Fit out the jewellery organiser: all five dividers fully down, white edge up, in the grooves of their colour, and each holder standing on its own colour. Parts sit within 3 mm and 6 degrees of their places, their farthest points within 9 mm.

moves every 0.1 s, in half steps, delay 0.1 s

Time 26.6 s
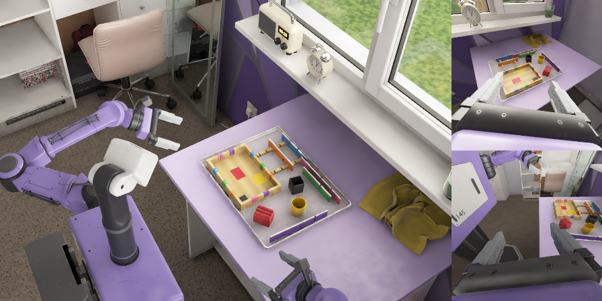C547 R536817438440537571573489567094e528777328 L473816560591542501496513401094e356807511

hold
R500496500 L500496500
R500488500e500488500 L500488500e500488500
R500474500e500474500 L500474500e500474500
R500458500e500458500 L500458500e500458500
R500444500e500448500 L500444500e500448500
R500432500e497440499 L500432500e501440502
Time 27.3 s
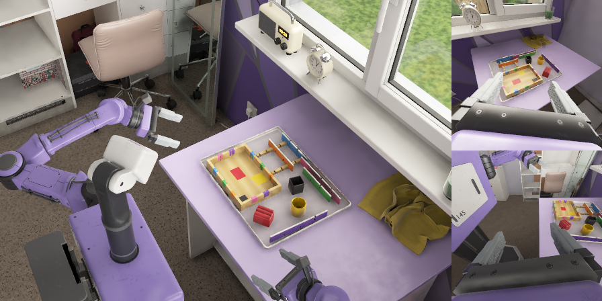C547 R536814438440537571573489567094e528774328 L473813560591542501496513401094e356803512

R500434500e497440499 L500434500e501440502
R500438500e497442499 L500440500e500442500
R500448500e500446500 L500446500e500446500
R500448500e500448500 L500446500e500446500
R500450500e500448500 L500448500e500448500
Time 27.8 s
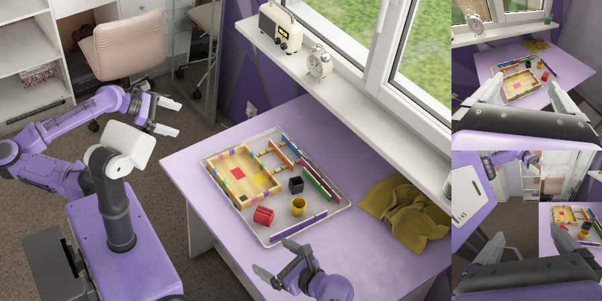C547 R536801438440537571573489567094e528763328 L473800560591542501496513401094e356792512

R500448500e500448500 L500448500e500448500
R500450500e500448500 L500450500e500450500
R500448500e500448500 L500448500e500450500
R500448500e500450500 L500448500e500450500
R500448500e500450500 L500450500e500450500
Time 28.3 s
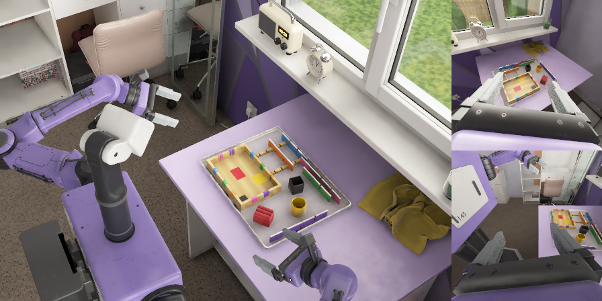C547 R536791439440537571573489567094e528752328 L473790560591542501496513401094e356781512

R500450500e499450498 L500450500e500450500
R500452500e500450500 L500452500e499450498
R500452500e500450500 L500450500e499450498
R500454500e500452500 L500454500e499450498
R500462500e502454499 L500462500e499454498
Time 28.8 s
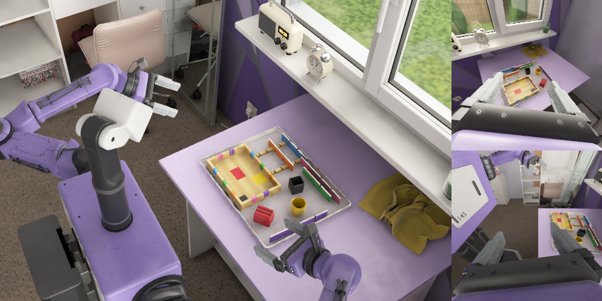C547 R536780439440537571573489567094e528742328 L473779560591542501496513401094e356771512

R499474498e502466499 L500474500e499466498
hold
hold
hold
hold
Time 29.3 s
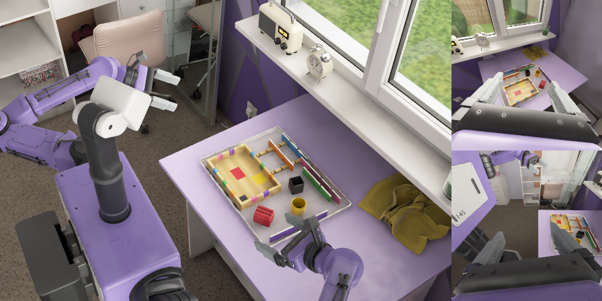C547 R536775438440537571573489567094e528736328 L473774560591542501496513401094e356765512

B500500501
B501500506
B502500515
R501500502 L500500500 B503500527
B504500538
R500500504 L496500501 B505500547
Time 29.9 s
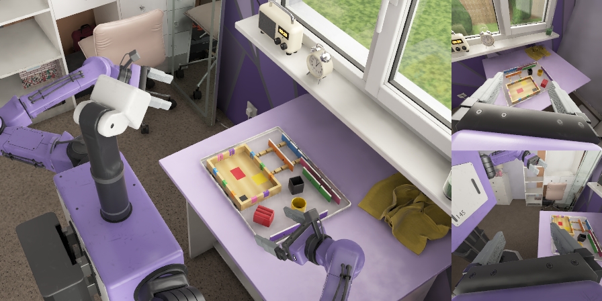C547 R535775444436537568569489571094e533736332 L467774562590542506501513401094e353765509

L496500501 B506500555
B507500562
L498500501 B508501569
B508501574
B509501578
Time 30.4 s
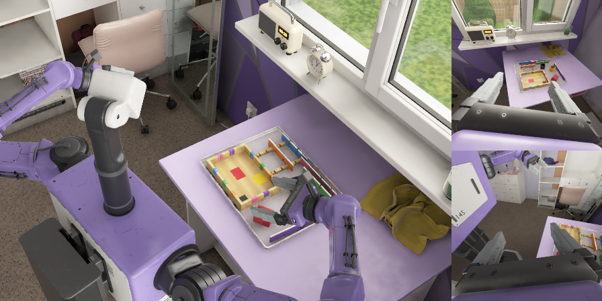C547 R531775468423537552552489585094e552735356 L437774567587542526523513404094e340765491

B509501580
R498498501 B509501582
B509501582
B509501580
R500500500 B509501577
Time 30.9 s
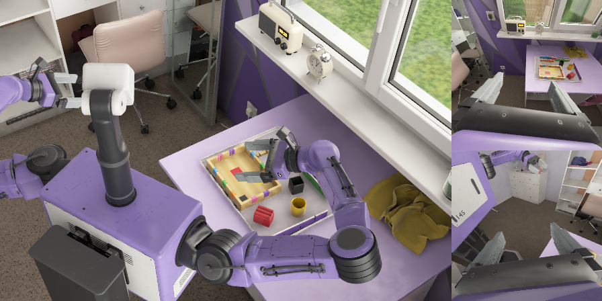C547 R517775497411537526524489596094e571735396 L398774564575542551551513415094e328765462

B508501572
B507501566
B506501559
B506501552
B505500543
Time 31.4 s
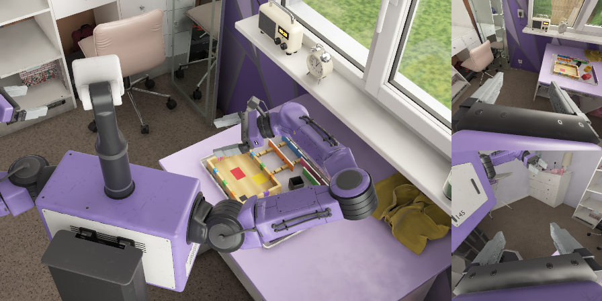C547 R500775517407537504500489599094e577735434 L368774552560542568570513430094e325765435

R502500499 B504500533
L503500501 B502500522
B501500512
R503498497 L504498500 B504500504
B514500501
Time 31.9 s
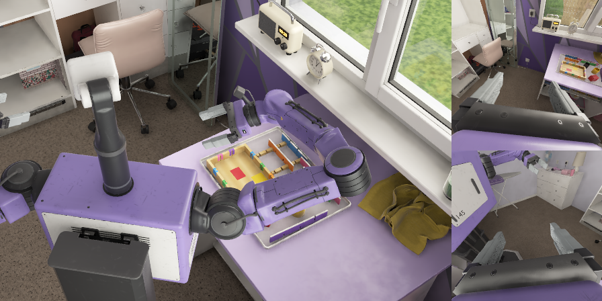C547 R492775523407537495490489599094e576735450 L358774547554542573576513436094e326765424

B528500499
B541500499
B552500498
B559500498
B561500498
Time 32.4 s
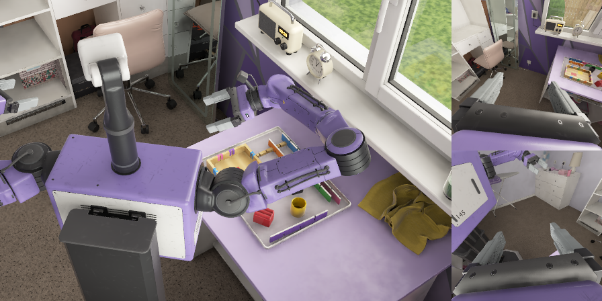C547 R496775542407537495490489599094e579735466 L361774566554542573576513437094e328765439

L499500498 B559500499
B554500500
B545500500
B532500500
B517500500
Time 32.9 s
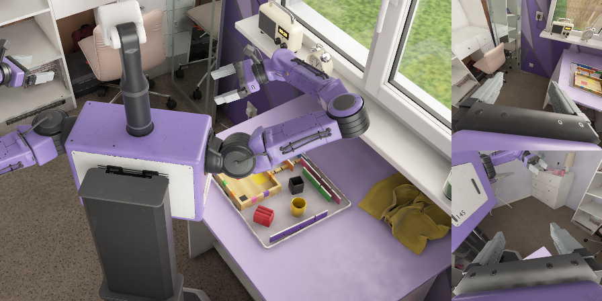C547 R501776571407537495491489599094e584735495 L366775595554543573576513436094e333765469

B505500498
B501500492
B501500482
B503500471
L505502509 B504500461
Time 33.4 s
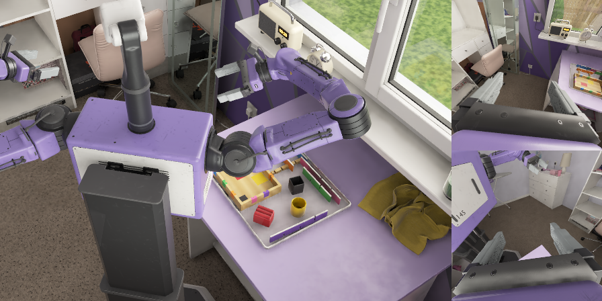C547 R504775570407538499494489599094e585735497 L370774599556542571574513434094e334765477

R504502505 B506500452
L504498500 B506500443
B507500436
R500500496 L502500499 B507499430
B508499425
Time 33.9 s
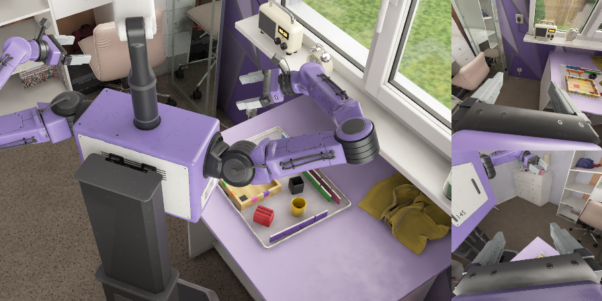C547 R522775562409537517514489598094e586735475 L397774617569542558559513420094e335765502

B509499421
R502500499 B509499419
B509499418
B509499418
B509499419
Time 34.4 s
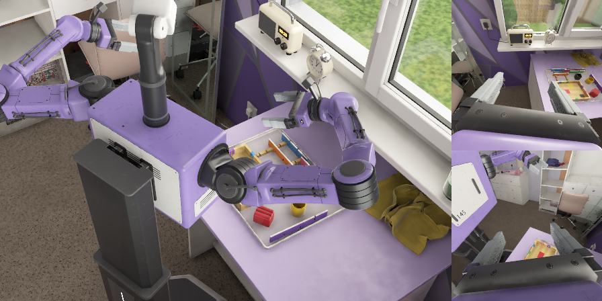C547 R543775543418537543542489590094e579736441 L440774632583542535533513407094e347764539

B508499422
B508499426
B508499432
B507500438
B506500445
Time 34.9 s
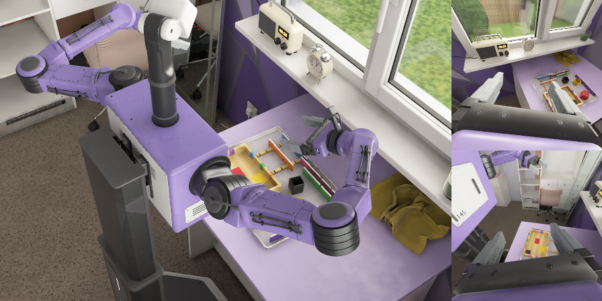C547 R557775520433537564565489575094e563736412 L482774635590542511507513401094e368764571

R498500501 B505500453
B504500462
R499500503 B503500472
L496500501 B502500482
B501500492
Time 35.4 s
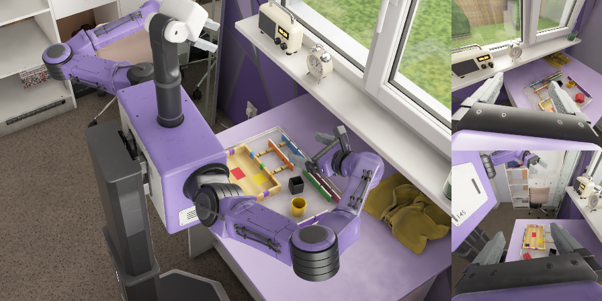C547 R562775507443537573575489565094e551736398 L504774631591542498492513401094e384764586

L494500502
hold
hold
R500500500
L502498499
hold
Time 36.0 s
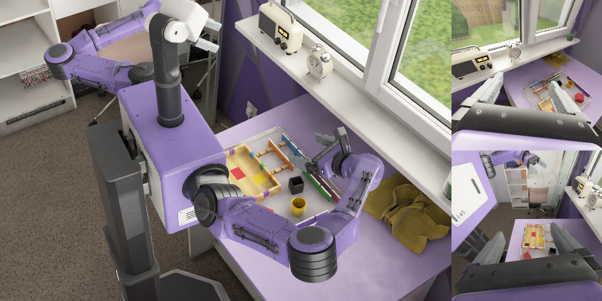C547 R562775507443537573576489564094e550736397 L505774631591542498491513401094e385765587

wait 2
L509508497501504502460
L522520490500508504460
L546540481498516507460
L567558473497522510460
L584572467499528513466
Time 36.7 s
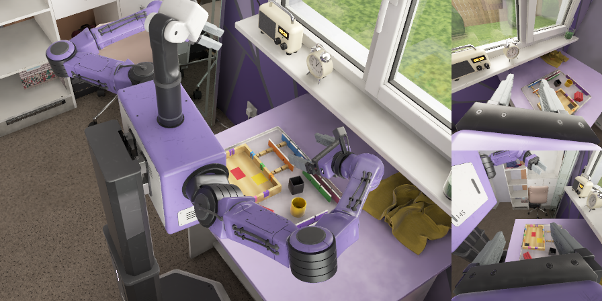C547 R562775507443537573576489564094e550735397 L508777630590544494487512402053e387764591

L591580462499532515500
L592584462499534515500
L594584459501534515500
L594584459501534515500
L594584459504534516500
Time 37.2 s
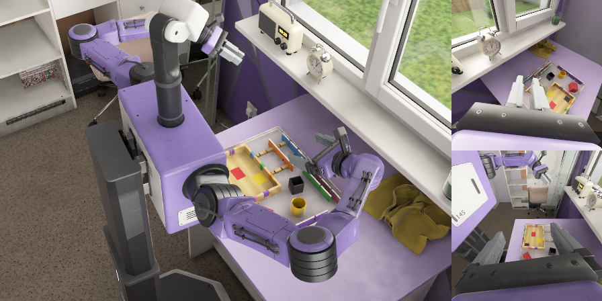C547 R562775507443537573576489564094e550735397 L525793623581552475465509407019e401762610

L592584462504534516500
L593584464504534516500
L593584464506532515500
L592584462506534515500
L592584462507534514500
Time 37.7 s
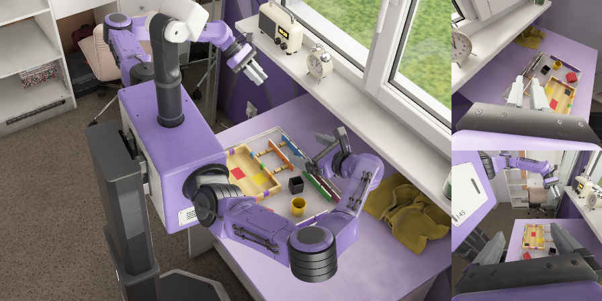C547 R562775507443537573576489564094e550735397 L544810615567561457443506418019e426763626

L593582464507534514500
L591584464507534514500
L589584465509534512500
L584592469509532512500
L575596472508528510500
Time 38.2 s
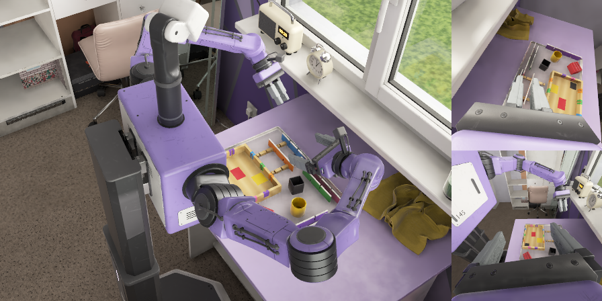C547 R562775507443537573576489564094e550735397 L563827608548569446424502435019e456767631

L558598479507520508500e606548470
L543596484506514504500
L528594490503510503500
L519592495503506501500
L512590498503504501500
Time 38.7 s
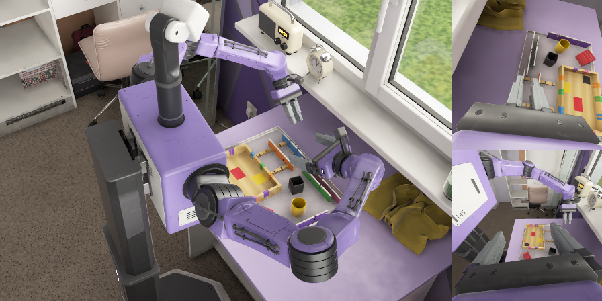C547 R562775507443537573576489564094e550735397 L575846603536574442415500447019e477776625

L508588499
L504576500
L502560499
L500536500
hold
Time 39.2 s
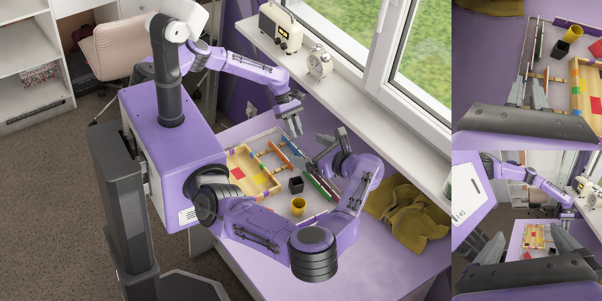C547 R562775507443537573576489564094e550735397 L577863602534574442414500449019e485784620

hold
hold
hold
L500508500
L501518497
L500534496e512526485
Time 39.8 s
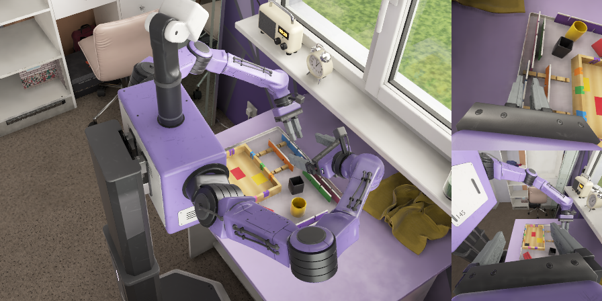C547 R562775507443537573576489564094e550735397 L577866603534574443414500449019e485785619

L502544493e514532480
L500548496e515534477
L501546497
L500538500
L500530500
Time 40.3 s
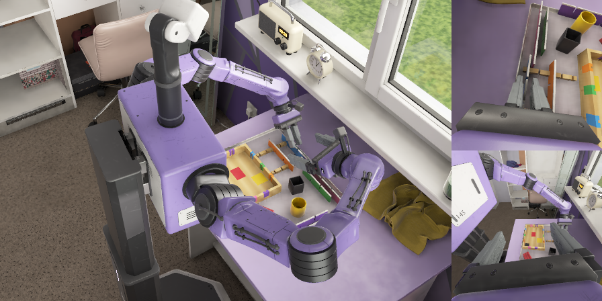C547 R562775507443537573576489564094e550736397 L577874602534574442414500449019e488790615

L500520500
hold
hold
hold
L499500498500500500481
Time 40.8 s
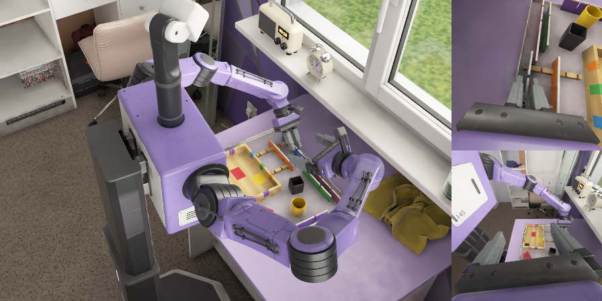C547 R562775507443537573576489564094e550736397 L577878602534574443414500449019e489793613

hold
L500500500
hold
L500498500
L501486502
L501468502
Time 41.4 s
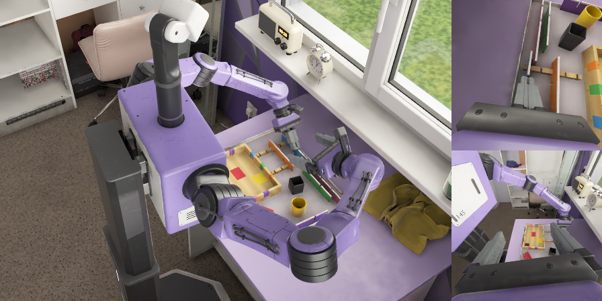C547 R562775507443537573576489564094e550736397 L577878601534574442414500449004e489793613

L498440501
L496416500500496500500
L481414494500486500500e438442557
L468424488500472500500e415444559
L453448483500462500500e407450553
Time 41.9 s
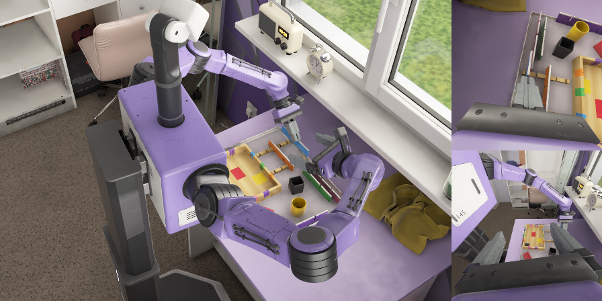C547 R562775507443537573576489564094e550736397 L576865601537575445416500445004e484785620

L447468479499456498500
L445484478497454499500
L445494478497454499500
L445498478498454501500
L450500469497456499500e483428513
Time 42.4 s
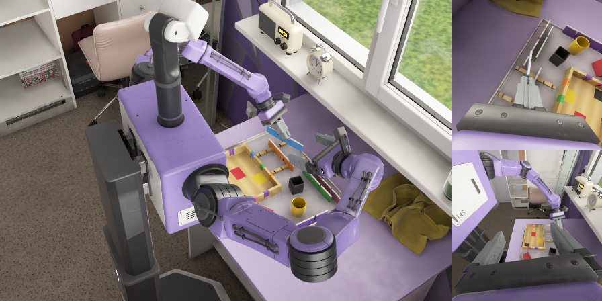C547 R562775507443537573576489564094e550735397 L565860598552575459437501422004e467775629

Re501500502 L466506442493466498500e550404497
L473506450494474500500e605370472
L469498497499478503500e626348449
L468492529503480501500e598370447
L469490533503480501500e560414459
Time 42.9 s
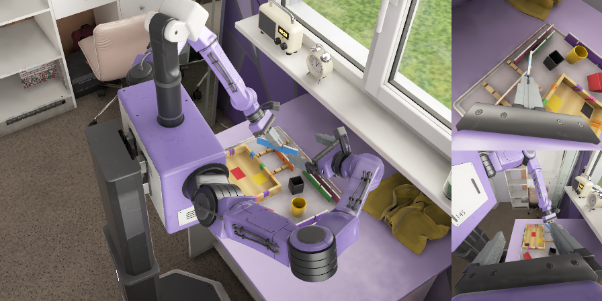C547 R562775507443537573576489564094e550735397 L558860590560574469456499410004e477755627

L469496515503478501500e540448468
L462500501503470501500e543456465
L452502492503460501500e554458455
L445502488503454501500e557462451
L440502488503452501500e553474453
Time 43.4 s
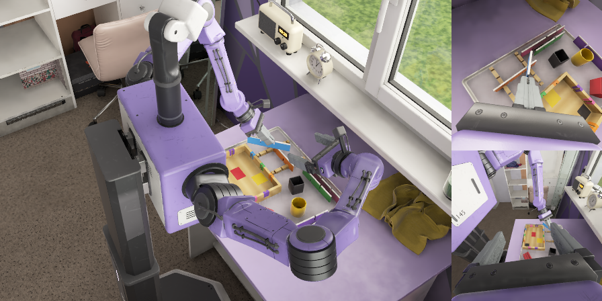C547 R562775507443537573576489564094e550735397 L551859592565574482474499403004e487741619

L438500487503452501500
L438500487502452499500
L437500485500452500500
L437502485500452500500
L438502482500452500500e532520482
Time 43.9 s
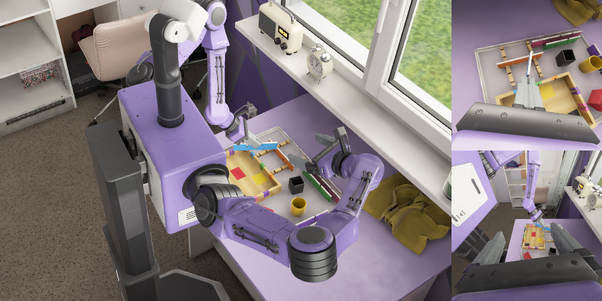C547 R562775507443537573576489564094e550735397 L538859589567574505508500400004e496738611

L438502482500452500500
L436504483500452500500
L439512484500454500500
L444522487501458502500
L455532489501468502500
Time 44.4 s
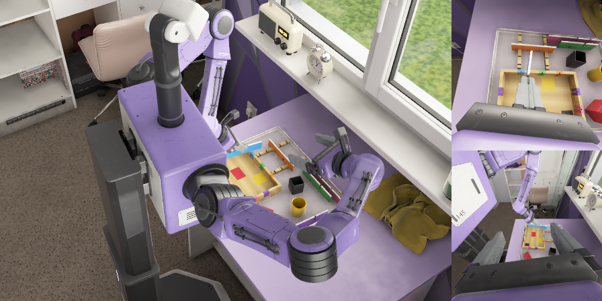C547 R562775507443537573576489564094e550735397 L526860586562574527540500408004e502744609

L471538491500480500500
L485534495500490500500
L495524498
hold
L500504500
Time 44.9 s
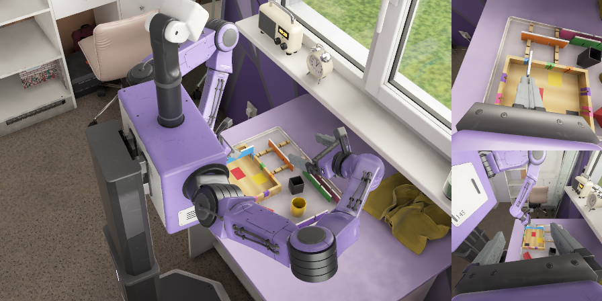C547 R562775507443537573576489564094e550735397 L521867584558574534551500414004e506754607

hold
hold
L501502502502500495500
L500502504505500492500e515516484
L499502503505500492500
hold
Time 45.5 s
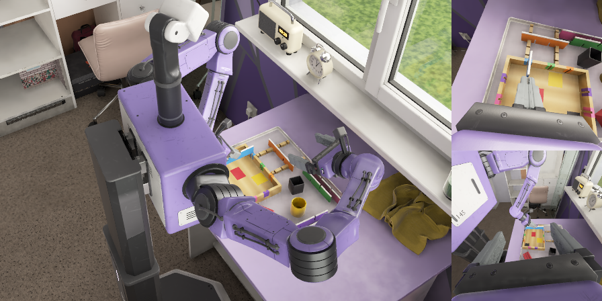C547 R562775507443537573576489564094e550735397 L521867585560572535551500414004e506756607

L500506500
L500510500
L497512499
L497510499
L497510499498500501500
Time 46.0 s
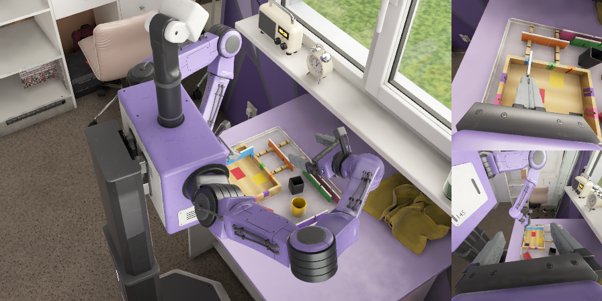C547 R562775507443537573576489564094e550735397 L521869585561571536551500414004e508758605

L500510500499500503500
L500510500498500505500
L503510501496500506500
L501508502496500506500
hold
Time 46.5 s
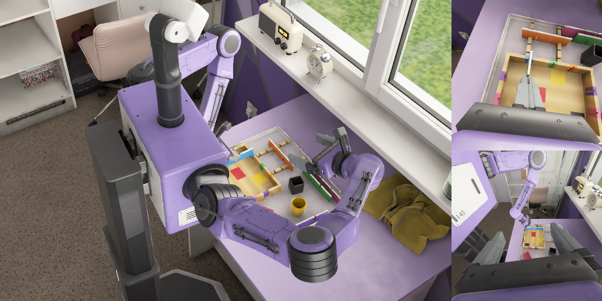C547 R562775507443537573576489564094e550735397 L521870585559573535551500414004e507759606

L500502500
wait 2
L500510500
L500520500
L500528500
L500532500
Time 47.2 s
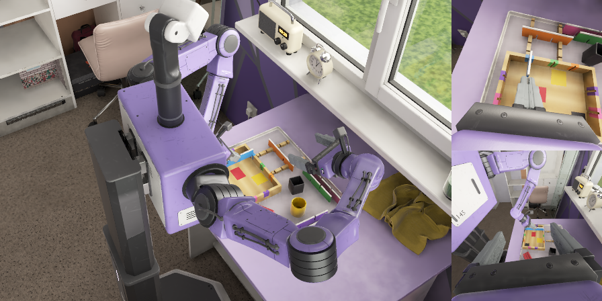C547 R562775507443537573576489564094e550735397 L521872585558574534551500414004e507759607

L500530500
L500526500
L500518500
hold
L500504500
